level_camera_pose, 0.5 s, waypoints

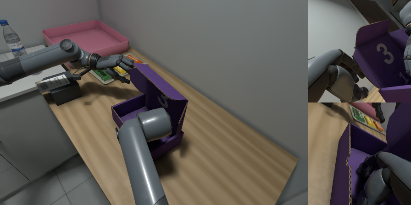R -3 532 368, 0 100 1, -15 -1 99, 62, tips 17 8 124, 27 86 125, 6 87 125, -16 86 121. L -65 418 554, 75 65 -12, -64 76 9, 20, tips 17 -28 123, 25 -64 125, 6 -65 125, -14 -66 121. Base. Camera 551, 5 70 71, 100 -8 0
R499633342500600501485499599062t500500500i500500500m500500500r500500500 L484605389575565488436576509020t500500500i500500500m500500500r500500500 B500500500

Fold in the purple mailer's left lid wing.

R499634341499600501485499599064t499498500m500502501 L488605376575565488436576509021i500498500
